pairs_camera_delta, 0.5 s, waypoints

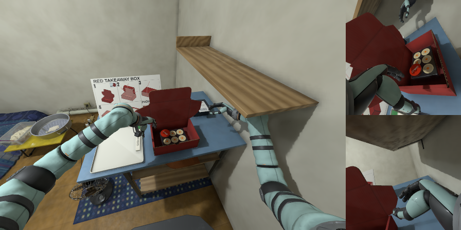R 206 -25 628, -91 22 36, 13 -67 73, 26, tips 13 20 105, 18 58 106, 4 58 105. L -123 83 595, -2 73 68, -60 53 -59, 70, tips 13 2 104, 18 -81 105, 3 -81 105. Base. Head -11 36. Camera 1386, 2 -74 -68

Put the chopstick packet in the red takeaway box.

R: position x=+0 y=+0 z=+0 grip=-1 | L: position x=-67 y=+15 z=-9 rotation rx=-0.8 ry=+14.6 rz=+13.6 grip=+1 thumb thumb_x=+0 thumb_y=-1 thumb_z=+0 index index_x=+0 index_y=-1 index_z=+0 middle middle_x=+0 middle_y=+0 middle_z=+0 | base forward=+0 left=+0 turn_left=+0.0
